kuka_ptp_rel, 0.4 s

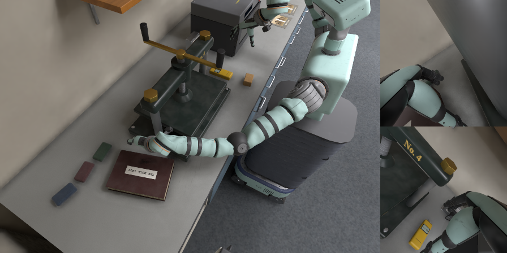R joints 143 35 -86 101 -112 100 -115, 397 80 303, 0 0 -100, 100 0 0, 81, tips 13 -10 103, 18 89 104, 3 90 105. L joints 41 58 18 49 81 -74 3, 588 633 57, 23 -14 -96, -95 -25 -19, 81, tips 13 10 103, 18 -89 104, 3 -90 105. Torso joints 223. Camera 173 946 894, 28 -49 -82, -87 -49 0

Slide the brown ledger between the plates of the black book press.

R: PTP_REL {A1 0.02, A2 0.06, A3 0.02, A4 0.11, A5 0.00, A6 0.01, A7 0.05}
L: PTP_REL {A1 0.51, A2 -0.96, A3 0.59, A4 -6.17, A5 -0.15, A6 3.67, A7 -6.88}
